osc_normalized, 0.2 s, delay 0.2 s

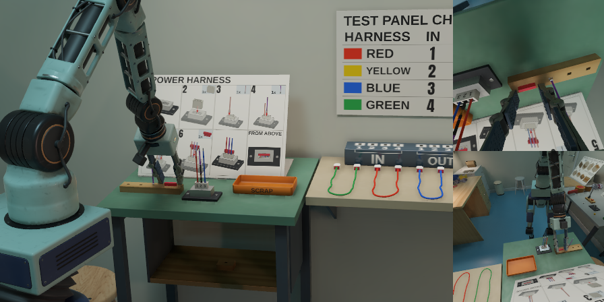R 617 100 45, 53 15 -84, -25 97 1, 41. Base. Camera -972 -956 699, 84 46 -30, 47 -88 -5

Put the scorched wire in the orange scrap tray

[0.003, -0.021, 0.134, 0.006, -0.003, 0.076, 0.40, 0.000, 0.000, 0.000]
